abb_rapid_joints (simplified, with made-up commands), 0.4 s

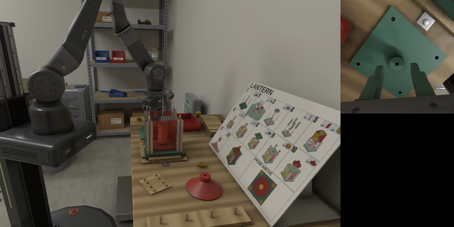R joints -39 40 105 0 34 62, 413 205 50, 0 0 -100, -39 -92 0, 41. Torso joints 479. Base. Camera 688 -660 406, -22 92 -32, 97 24 3
MoveAbsJ [-39.2,40.4,105.2,0.4,34.4,61.9], v10, fine, tool0;
g_MoveTo 40.9;
Set_torso [479.2];
Set_base [0.0,0.0,0.0];

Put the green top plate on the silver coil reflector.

MoveAbsJ [-39.3,44.4,105.4,-0.5,30.1,62.8], v80, fine, tool0;
g_MoveTo 15.9;
Set_base [-0.1,0.0,0.0];
